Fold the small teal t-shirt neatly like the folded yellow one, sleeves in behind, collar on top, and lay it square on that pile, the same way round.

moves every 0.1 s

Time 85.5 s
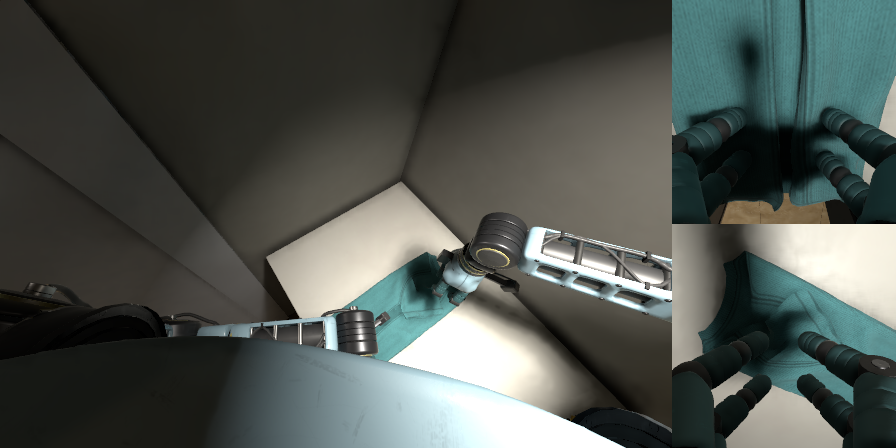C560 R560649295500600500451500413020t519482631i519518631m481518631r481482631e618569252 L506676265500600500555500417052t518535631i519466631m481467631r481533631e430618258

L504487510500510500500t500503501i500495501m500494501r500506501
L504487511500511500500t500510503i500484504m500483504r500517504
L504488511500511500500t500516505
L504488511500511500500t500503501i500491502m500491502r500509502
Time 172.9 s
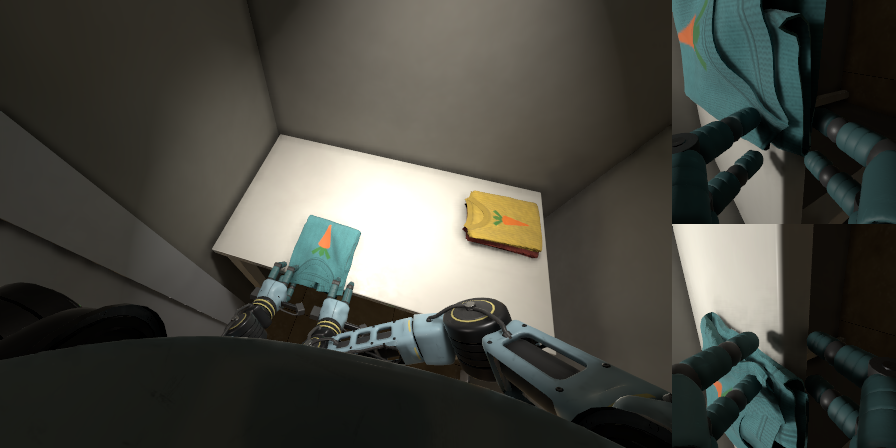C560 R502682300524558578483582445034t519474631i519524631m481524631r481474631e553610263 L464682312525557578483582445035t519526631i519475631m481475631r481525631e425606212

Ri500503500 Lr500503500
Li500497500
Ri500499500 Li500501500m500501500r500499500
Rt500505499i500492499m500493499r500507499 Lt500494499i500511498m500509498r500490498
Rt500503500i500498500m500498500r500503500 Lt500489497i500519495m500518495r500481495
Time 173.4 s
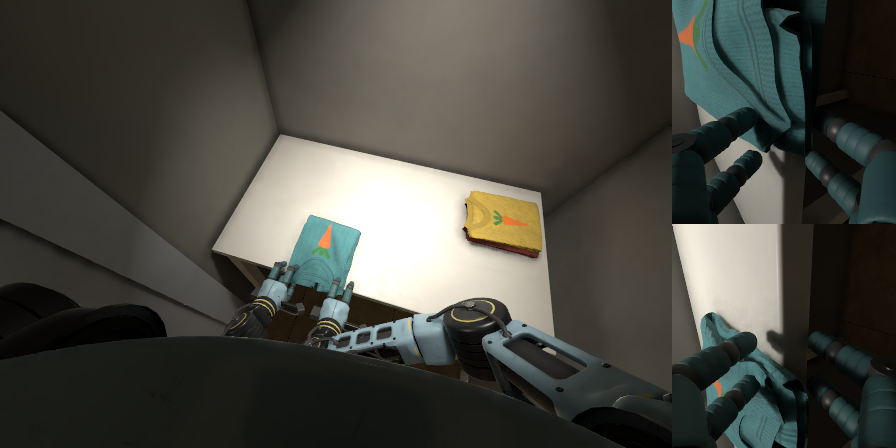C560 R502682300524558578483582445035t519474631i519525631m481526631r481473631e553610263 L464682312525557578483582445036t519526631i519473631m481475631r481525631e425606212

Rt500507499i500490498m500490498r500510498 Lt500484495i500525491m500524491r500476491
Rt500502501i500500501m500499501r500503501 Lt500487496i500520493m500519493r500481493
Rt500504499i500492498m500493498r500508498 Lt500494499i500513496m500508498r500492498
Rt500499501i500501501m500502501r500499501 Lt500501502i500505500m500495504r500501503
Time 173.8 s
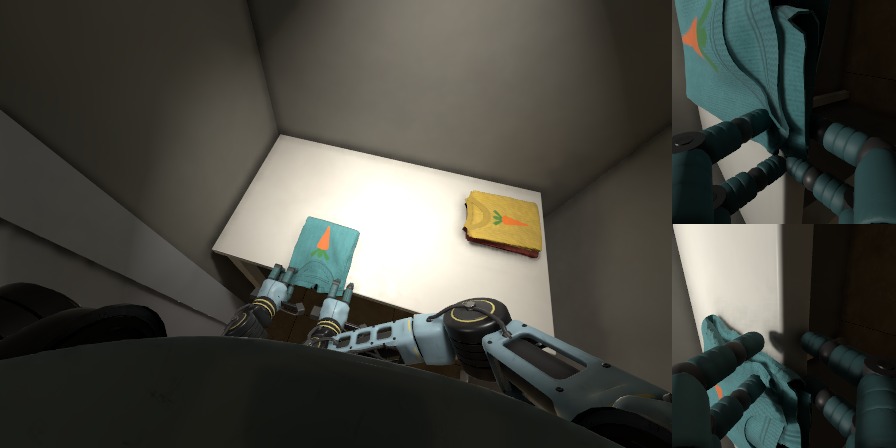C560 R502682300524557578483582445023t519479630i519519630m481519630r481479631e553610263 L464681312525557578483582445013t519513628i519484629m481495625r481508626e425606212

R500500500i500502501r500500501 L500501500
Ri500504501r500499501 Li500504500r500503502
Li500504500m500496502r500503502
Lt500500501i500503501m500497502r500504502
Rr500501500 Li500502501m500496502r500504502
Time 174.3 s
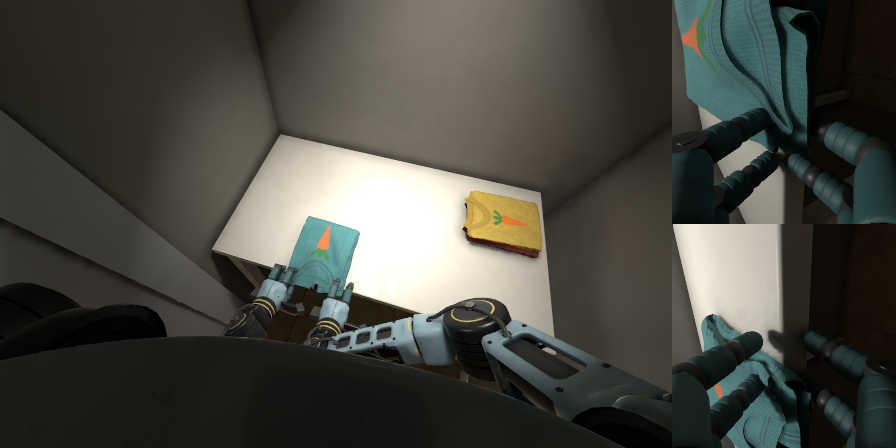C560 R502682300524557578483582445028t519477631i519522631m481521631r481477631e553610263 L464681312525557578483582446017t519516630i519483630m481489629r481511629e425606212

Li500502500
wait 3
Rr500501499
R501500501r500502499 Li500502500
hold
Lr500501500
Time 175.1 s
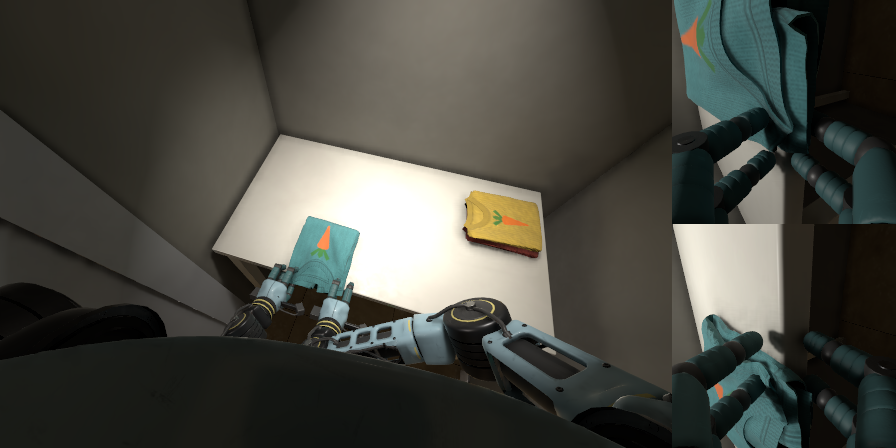C560 R502682300524557578483582445028t519477631i519522631m481521631r481478631e553610263 L464681312525557578483582446018t519516631i519482631m481486631r481514630e425606212

Lm500499500
Rr500501500
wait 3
R500500499t500503499i500497499m500497499r500503499 L500500499t500501500i500502500r500501500
R499499498t500507498i500490497m500490497r500509497 L500499498m500499500r500502500
R499498497t500504499i500495499m500495499r500505499 L500499498i500501500m500497501r500503501
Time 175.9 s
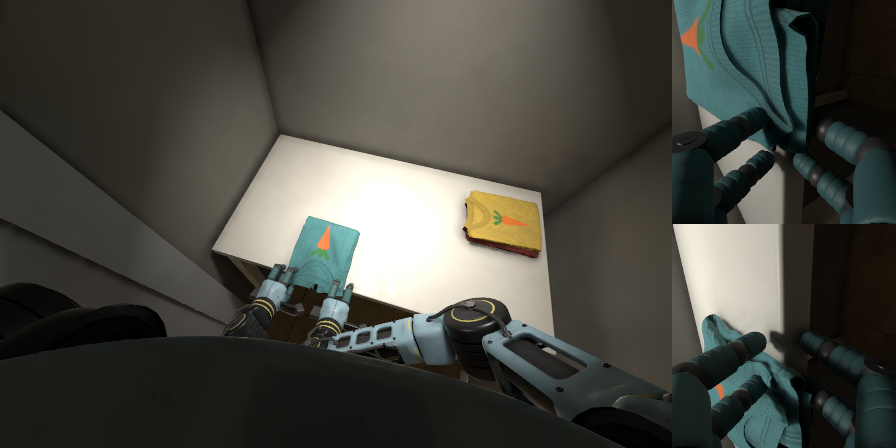C560 R502682300524557578482582445019t519482630i519517630m481517630r481480630e553610263 L464681312525557578483582445020t519517631i519481631m481485631r481516630e425606212

R499498497t500510497i500485495m500485495r500516495 L500498497m500500501r500501500
R500498497t500502501i500500502m500500502r500502501 L500498497t500496499i500507498m500506499r500495499
R500498497t500502501i500500502m500500502r500502501 L499497496t500491497i500514495m500513495r500487495
R500497496i500502501m500501501r500502500 L499497496t500485494i500524489m500523489r500477490
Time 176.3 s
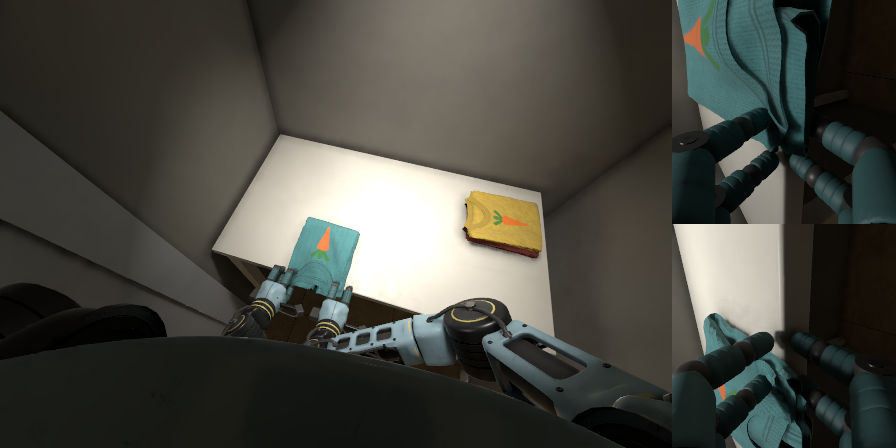C560 R502681299524558578482582445012t519485630i519513630m481514630r481483631e553610263 L464681311525557578483582445012t519513630i519485630m481491629r481510629e425605211

Rt500508497i500488495m500488495r500514495 Lt500479490i500533482m500529482r500470483
R500497497t500504501i500497501m500497501r500504501 L500498497t500478488i500536477m500529480r500471481
Rt500503501r500502501 L500498498t500479488i500536476m500529479r500472480
R500498499t500501502i500502503m500500502r500497501 Lr500472480
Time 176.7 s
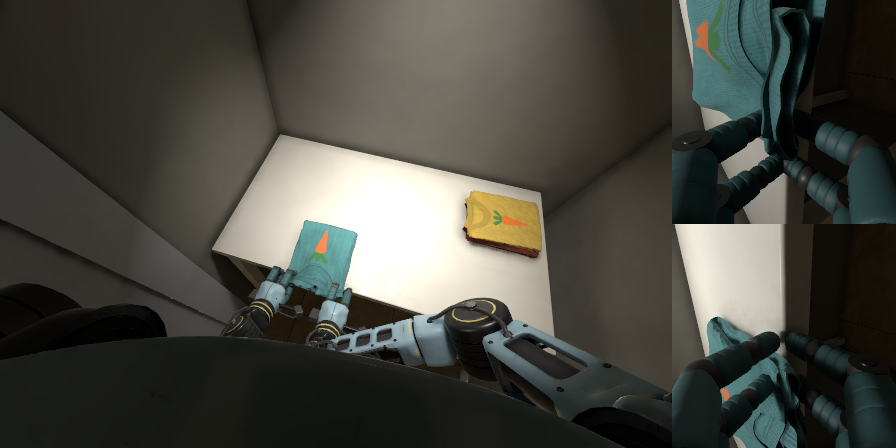C560 R501680298524558578482582445004t519490631i519509630m481511631r481485631e553610263 L464679310525557578483582446003t519507628i519488629m481495627r481505627e424605210

Rt500504500i500498501m500497500
Rt500505500i500496500m500495500
Rt500505500i500495500m500495500
Rt500505500i500495500m500495500
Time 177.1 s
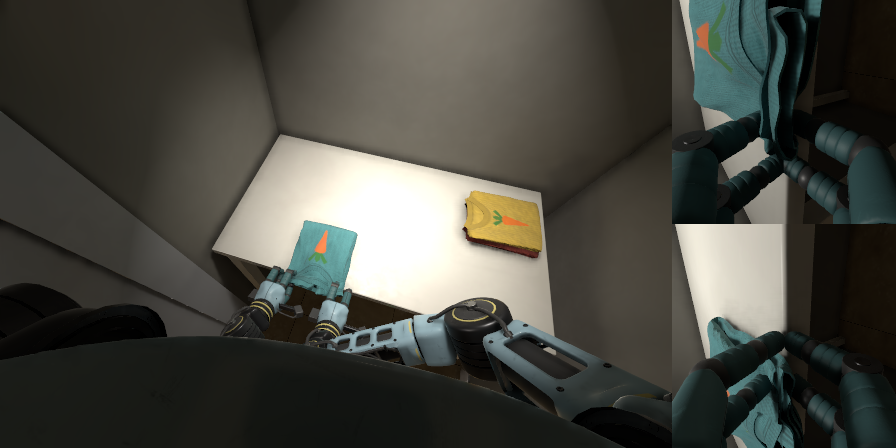C560 R501680298524558578482582445000t519494632i519507632m481507631r481483631e554610263 L464679310525557578483582446003t519507627i519488629m481495627r481505627e424605210

Rt500505500i500495500m500495500
Rt500506499i500494499m500495500
Ri500493499m500495500
Rt500512494i500483491m500486493r500515495
Rt500521487i500468479m500473481r500531485
Rt500529479i500458465m500464468r500542473
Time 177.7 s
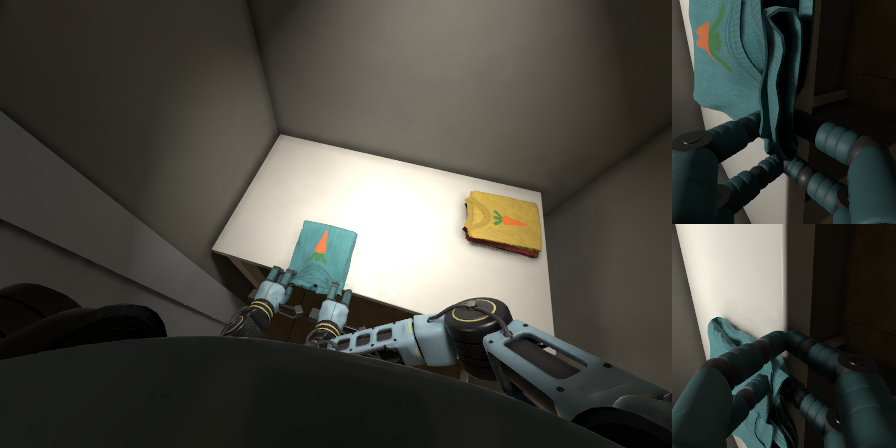C560 R502680298524558578483582445000t519497631i519506632m481502631r481483631e554610263 L464679310525557578483582446003t519507627i519488629m481495627r481505627e424605210

hold
Rt499527481i500459467m500465470
Rt499524484i500462471m500468474r500537478
Rt499525483i500461470m500467473r500538477
Rt500526483i500460469m500466472r500539476
R500497499t500526482i500460468m500466471r500539475 L500498499
R500492498t500527481i500459466m500465469r500540473 L500493499e490498501
R500487498 L500488499e486496501
R500484497 L500485500e484495501
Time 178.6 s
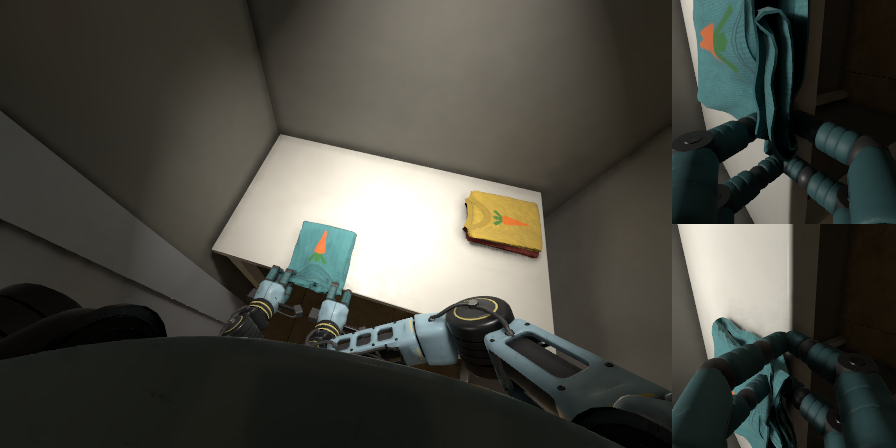C560 R501678298524558578482582445000t519498631i519506633m481502631r481483631e554609263 L463677310525557578483582445003t519507627i519488629m481495627r481505627e422604210

R500482498 L501483500e483495502
R500482499 L502482502499500501500
R501481501499500500500 L502481503
R502481503 L502480505498500501500
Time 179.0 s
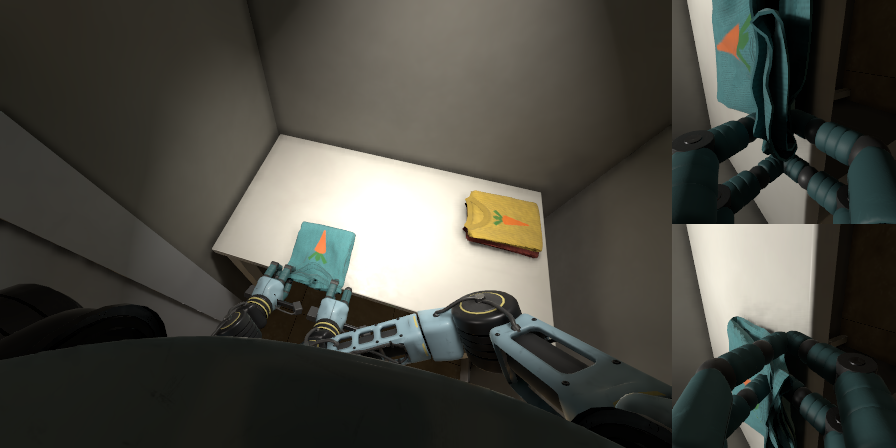C560 R501672298524558578483581445000t519498631i519506633m481502631r481483631e557608265 L464672311524558578483581445002t519507627i519488629m481495627r481505627e416602211

R503480505498500501500 L502480507498500501500
R503480508498500501500 L503480508498500501500
R503480509497500501500 L504480510497500501500
R504479511 L505480511
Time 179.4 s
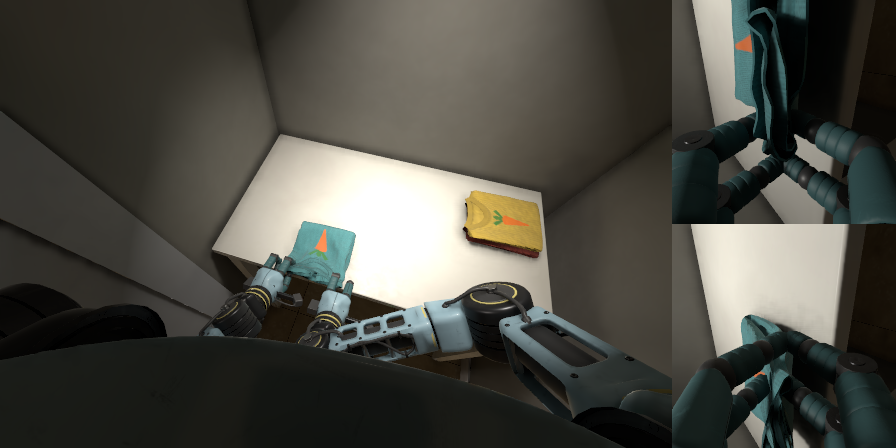C560 R502665300523561576482580442000t519498631i519506633m481502631r481484631e560606268 L464665313523560576482580442002t519507627i519488629m481495627r481505627e409602215

R505479512497500501500 L505480513497500501500
R505479514497500501500 L505480514497500501500
R506479515497500501500 L506480514497500501500
R506479517497500501500 L506480515497501501500
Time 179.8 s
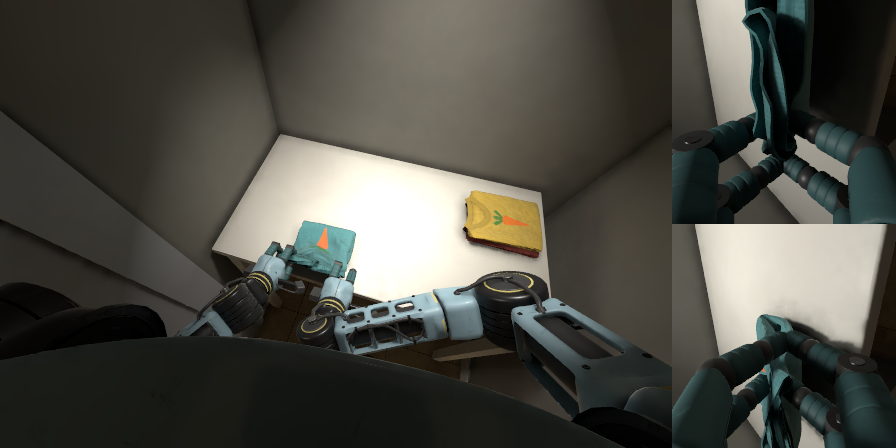C560 R503658305523564574481577439000t519498631i519506633m481502631r481484631e564602272 L466659318522563574481577440002t519507627i519488629m481495627r481505627e405603222

R506479517 L506480516497500501500
R506479517498500501500r500540473 L506479516497500501500
R506478517498500501500 L506479516497500501500
R507478517497500501500 L507479516
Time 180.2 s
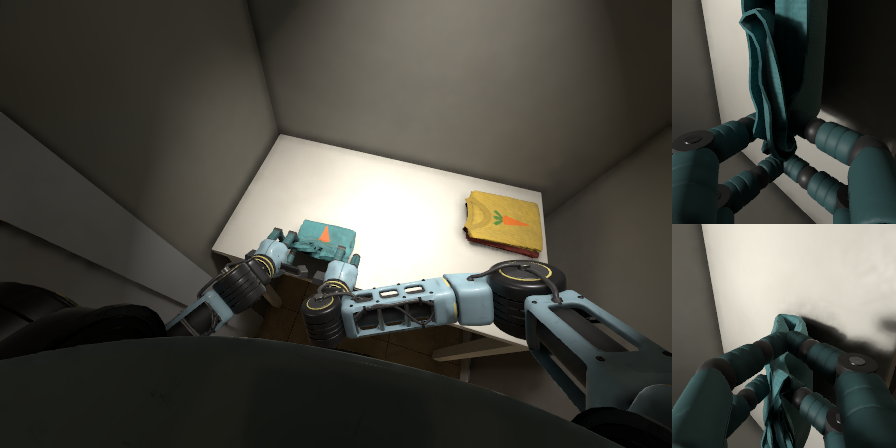C560 R505651310522566572480575437000t519498631i519506633m481502631r481484631e568599275 L468652323522566572480575437002t519507627i519488629m481495627r481505627e404605229

R506478517e509486510 L506479516497500501500e498506525
R506478516497500501500e508486510 L506478516
R506478516 L506478516497500501500
R506478515497500501500 L506478516
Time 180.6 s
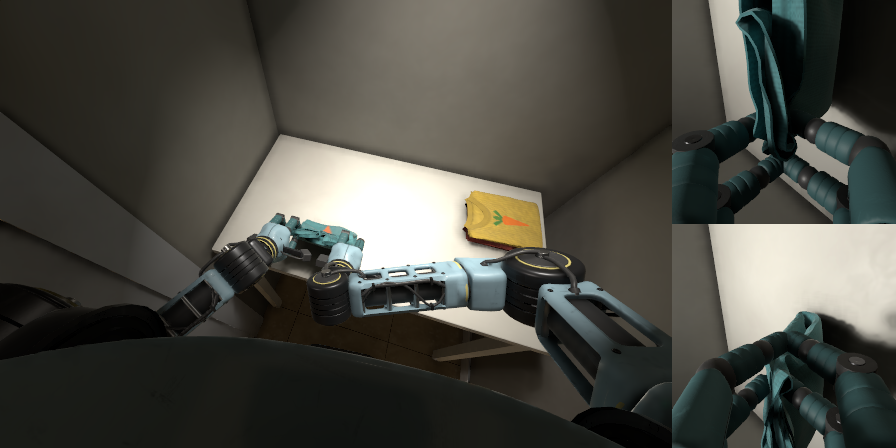C560 R507644316521569569480573434000t519498631i519506633m481502631r481484631e571595278 L469646329521569570479573435002t519507627i519488629m481495627r481505627e403607237

R506478515 L506478515497500501500
R505478514497500501500 L505478514
R505478514 L505478513497500501500
R505478513498500501500 L505478512
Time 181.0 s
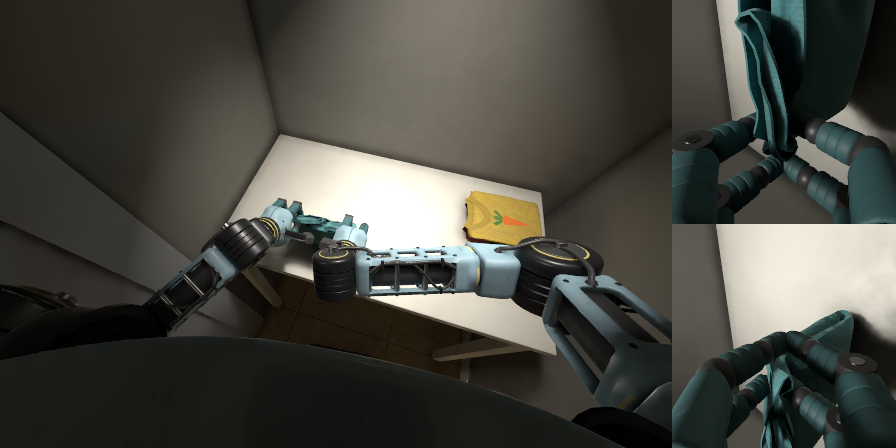C560 R509637321521571567479570432000t519498631i519506633m481502631r481484631e573591280 L471638334521571567479570432002t519507627i519489629m481495627r481505627e405610244

R505478512498500501500 L504478512498500501500
R505478511498501501500 L504478511498500501500
R504478511498501501500 L504478510498500500500
R504479510498500500500 L504478509498500500500
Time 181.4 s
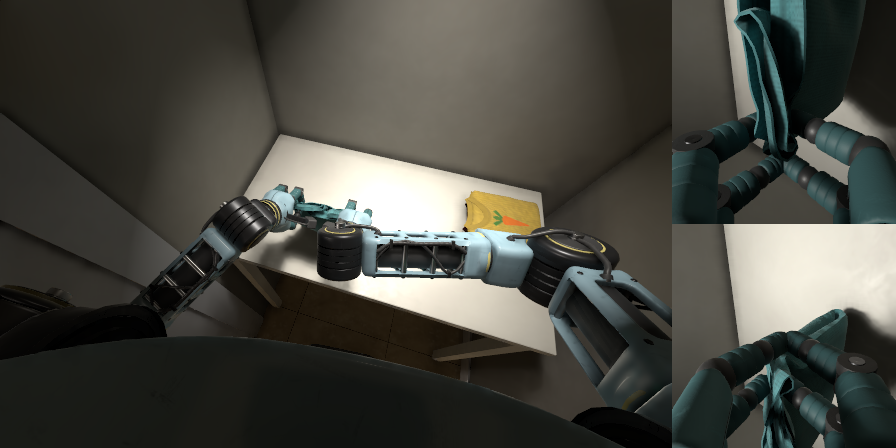C560 R510630326520573565478568430000t519498631i519506633m481502631r481484631e575588282 L472631338520573565478568430002t519507627i519489629m481495627r481505627e408611251

R504479509498500500500 L504479508498500500500
R504480509 L503479508498500501500
R503480508499500501500 L503480507498500501500
R503481507499500501500 L503481507
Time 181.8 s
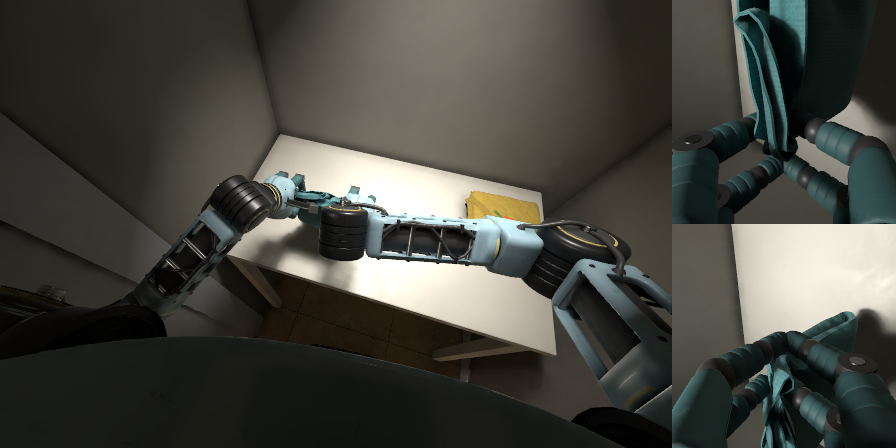C560 R511624329520575564478567429000t519498631i519506633m481502631r481484631e576585283 L473625341520575564478567429002t519507627i519489629m481495627r481505627e411612258

R503482507498500501500 L503482506498500500500
R503483506 L503482505
R503484506 L502483505498500501500
R503484506499500500500 L502484504
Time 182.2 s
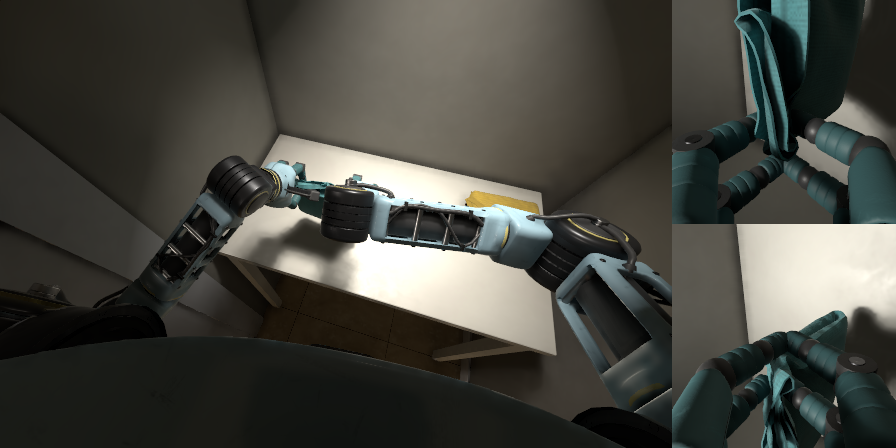C560 R512618331519576562477565427000t519498631i519506633m481502631r481484631e576582284 L474619343519576562477565428002t519507627i519489629m481495627r481505627e413612263

R502487504 L502488503
L502493501
L501497500
hold
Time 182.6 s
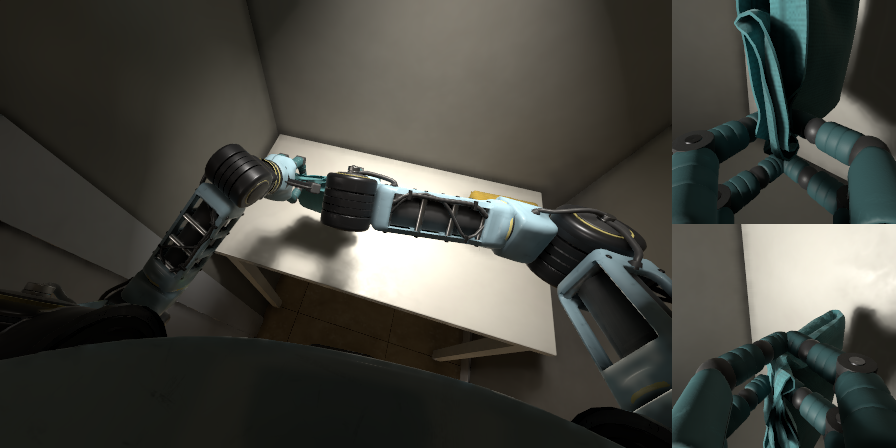C560 R512615333519576561477564427000t519498631i519506633m481502631r481484631e576581285 L474616344519576562477564427002t519507627i519489629m481495627r481505627e415612266

hold
hold
hold
hold
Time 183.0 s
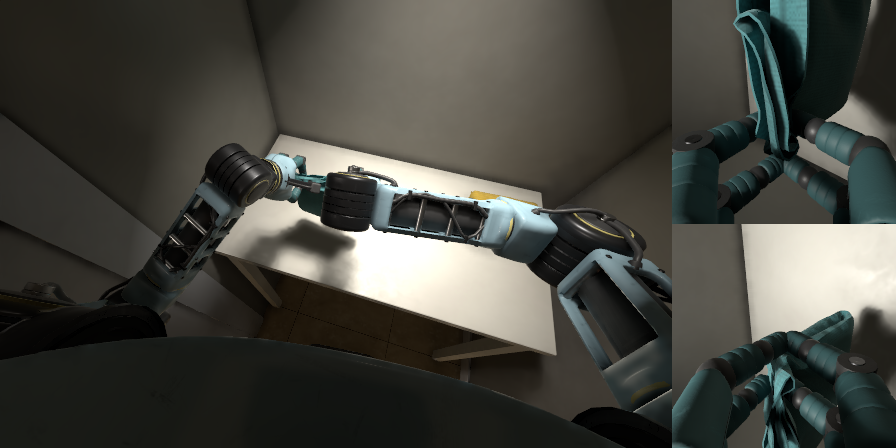C560 R512615333519576562477564427000t519498631i519506633m481502631r481484631e576581285 L474616345519576562477564427002t519507627i519489629m481495627r481505627e415612266

R501499498
hold
hold
hold
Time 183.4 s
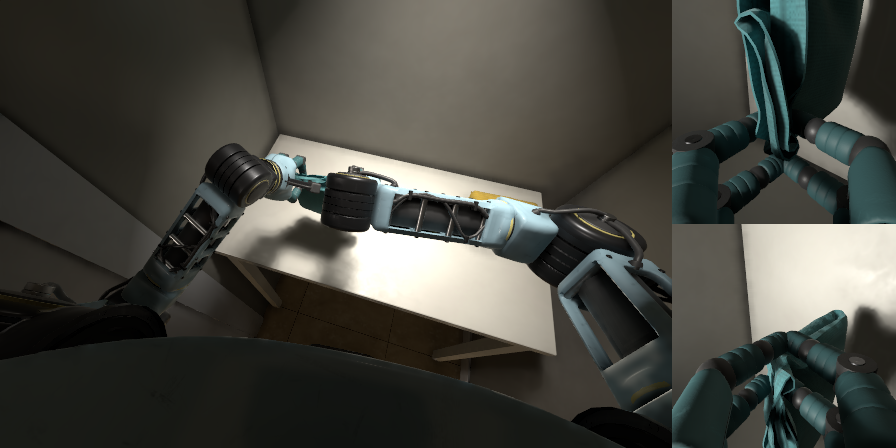C560 R512615333519576562477565427000t519498631i519506633m481502631r481484631e576581285 L474616345519576562477565427002t519507627i519489629m481495627r481505627e415612266

hold
hold
hold
hold
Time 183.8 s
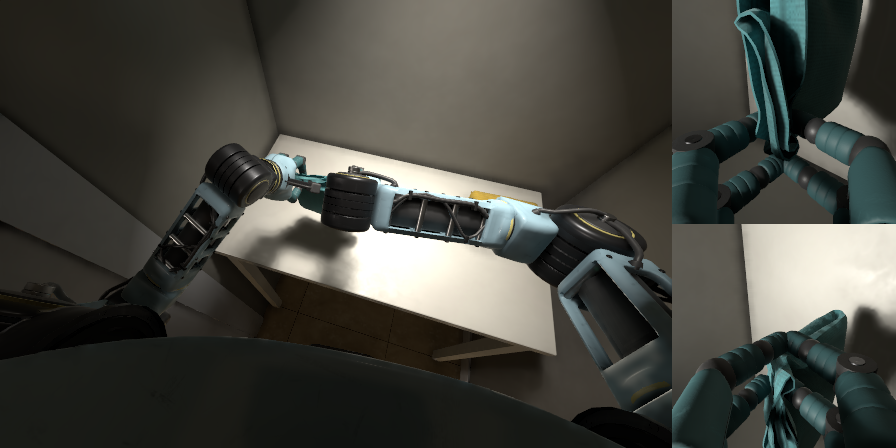C560 R512615333519576562477564427000t519498631i519506633m481502631r481484631e576581285 L474616345519576562477565427002t519507627i519489629m481495627r481505627e415612266

hold
hold
hold
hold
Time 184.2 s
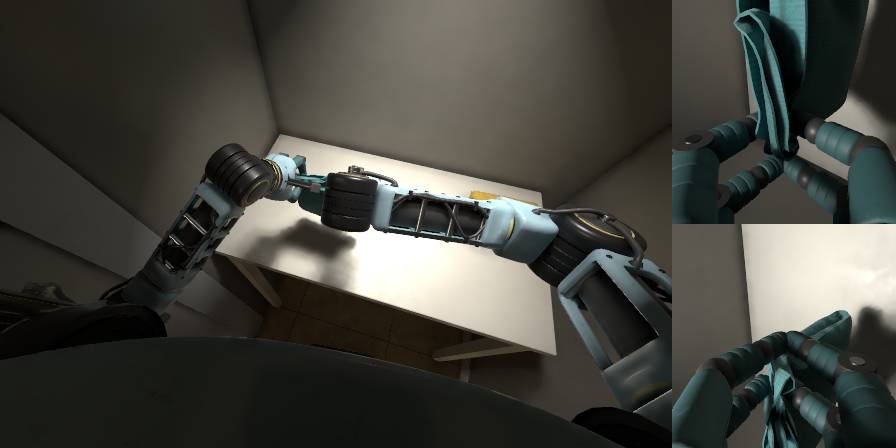C560 R512615333519576562477564427000t519498631i519506633m481502631r481484631e576581285 L474616345519576562477565427002t519507627i519489629m481495627r481505627e415612266

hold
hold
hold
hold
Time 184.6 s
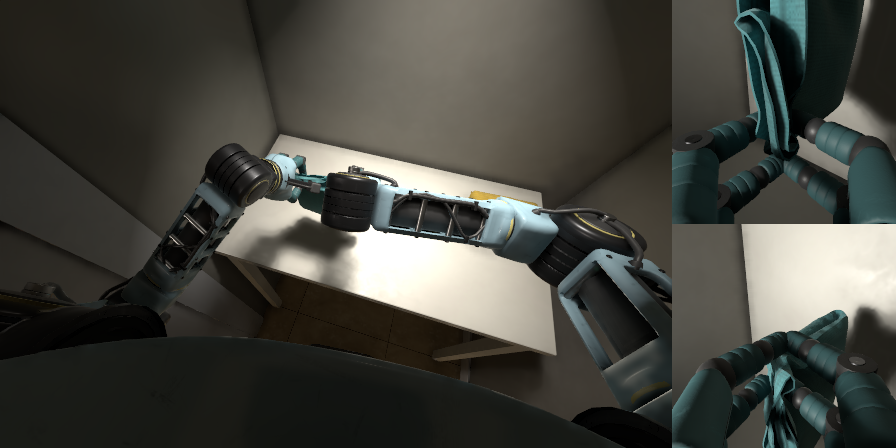C560 R512615333519576562477564427000t519498631i519506633m481502631r481484631e576581285 L474616345519576562477565427002t519507627i519489629m481495627r481505627e415612266

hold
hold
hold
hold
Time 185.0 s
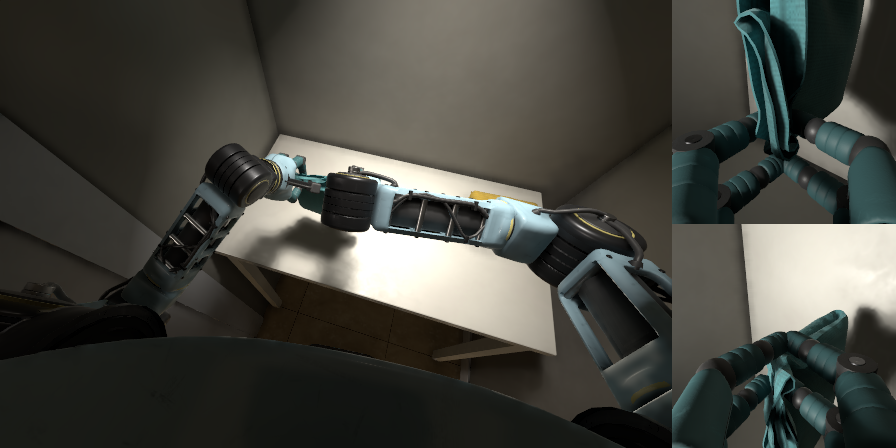C560 R512615333519576562477564427000t519498631i519506633m481502631r481484631e576581285 L474616345519576562477565427002t519507627i519489629m481495627r481505627e415612266

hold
B501500498
B505500490
B512501478
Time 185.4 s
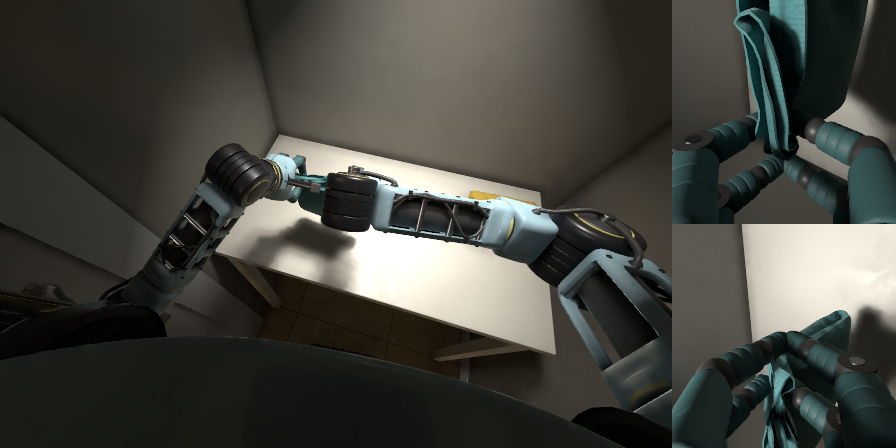C560 R512615333519576562477565427000t519498631i519506633m481502631r481484631e577581285 L474616345519576562477565427002t519507627i519489629m481495627r481505627e415612267

B520501465
B527501454
B533501444
B537501435
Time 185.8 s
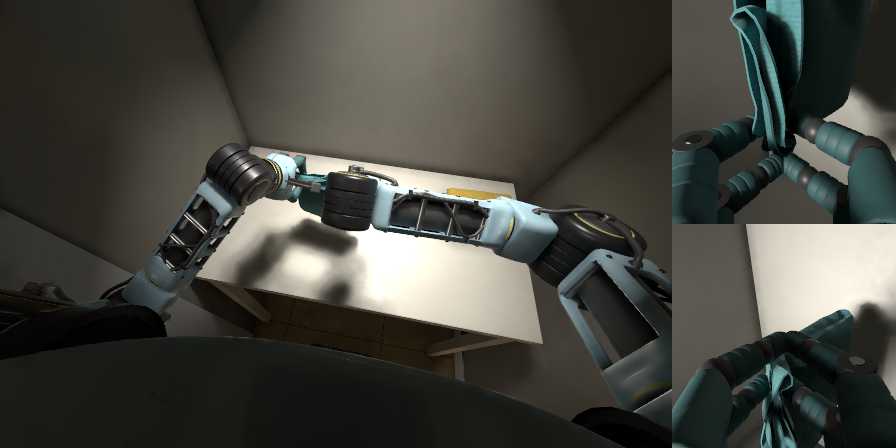C560 R513615333519576562478565427000t519498631i519506633m481502631r481484631e577581285 L475616345519576562477565427002t519507627i519489629m481495627r481505627e415612267

B541501428
B543501423
B545501420
B546500419
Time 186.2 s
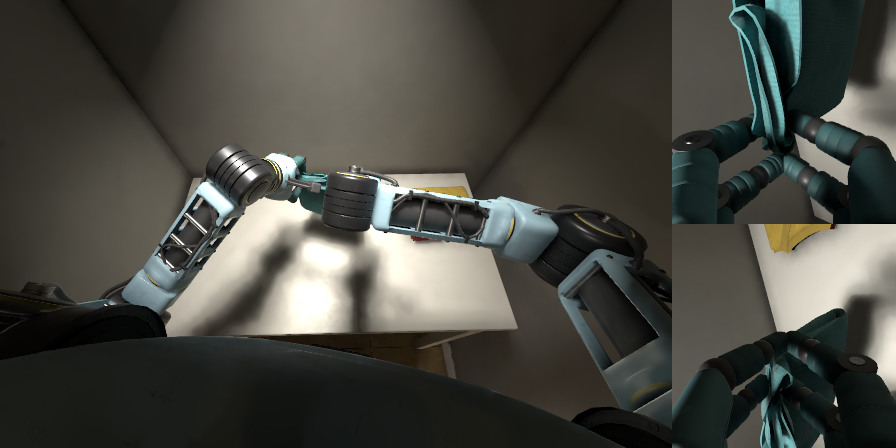C560 R513615333519576561478564427000t519498631i519506633m481502631r481484631e577581285 L475616345519576562477564427002t519507627i519489629m481495627r481505627e415612266

B546500421
B544500424
B540501429
B536501436
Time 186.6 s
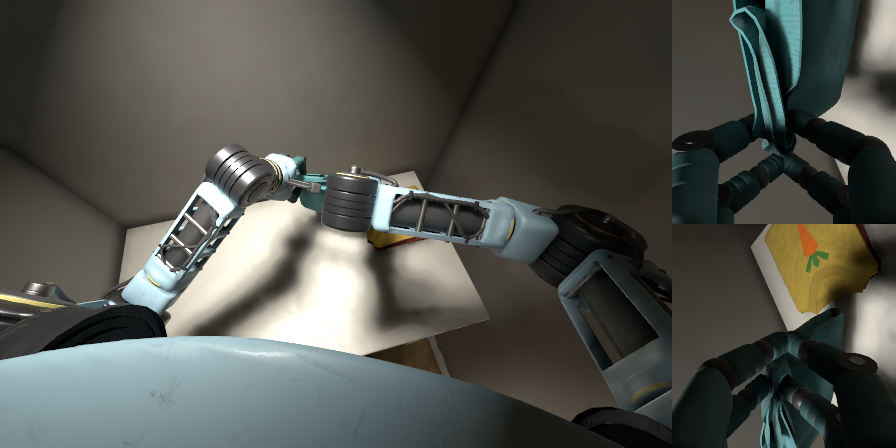C560 R512615332519577561477564427000t519498631i519506633m481502631r481484631e577581284 L474616344519577561477564427002t519507627i519489629m481495627r481505627e415612265

B531501445
B526500455
B519501466
B512501478
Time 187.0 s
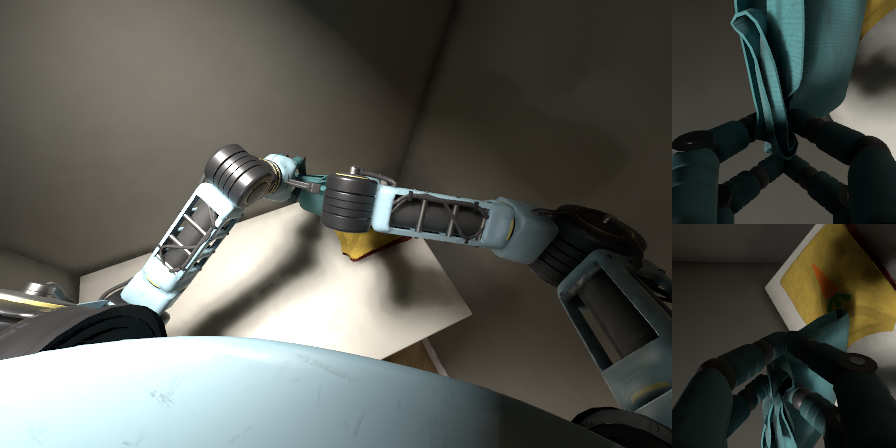C560 R512615332519577561478564427000t519498631i519506633m481502631r481484631e576581284 L474616344519577562477564427002t519507627i519489629m481495627r481505627e414612265

hold
hold
hold
hold
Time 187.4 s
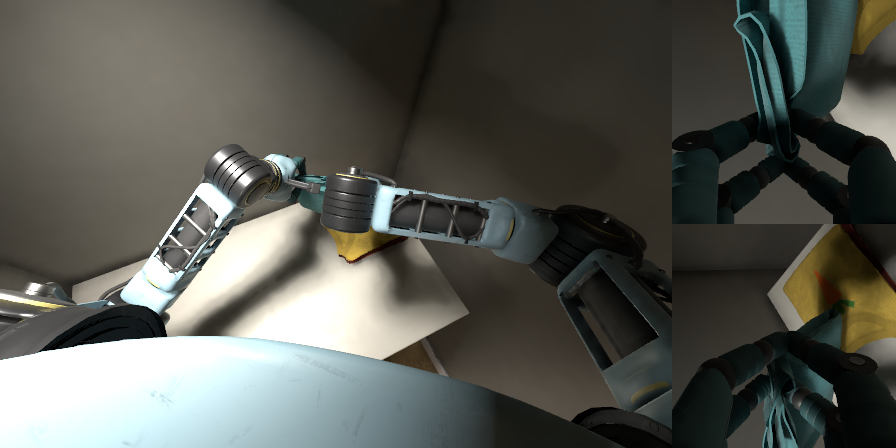C560 R512614332519576562478565427000t519498631i519506633m481502631r481484631e577581285 L474616344519576562477565427002t519507627i519489629m481495627r481505627e415612266

hold
hold
hold
hold
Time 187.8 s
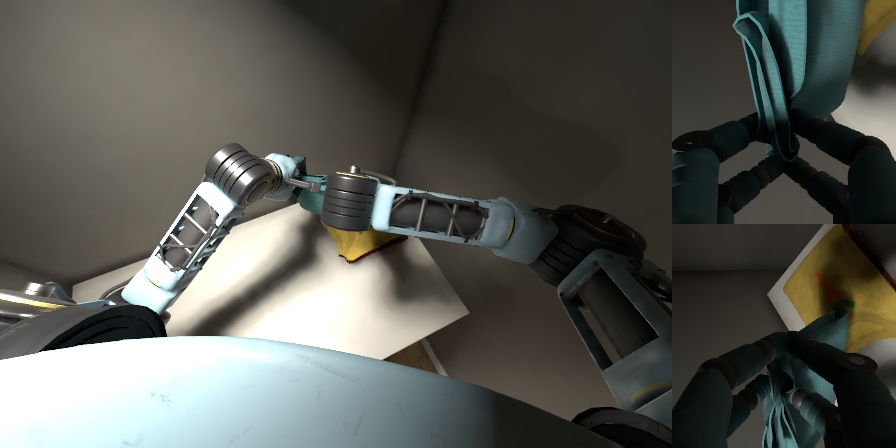C560 R512615333519577561478564427000t519498631i519506633m481502631r481484631e576581285 L474616345519576562477564427002t519507627i519489629m481495627r481505627e415612266

hold
hold
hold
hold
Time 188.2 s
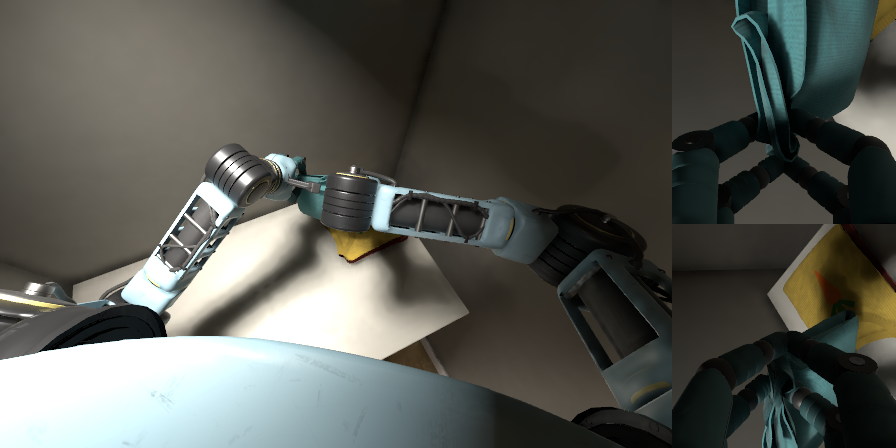C560 R512615333519576562478565427000t519498631i519506633m481502631r481484631e576581285 L474616345519576562477565427002t519507627i519489629m481495627r481505627e415612266

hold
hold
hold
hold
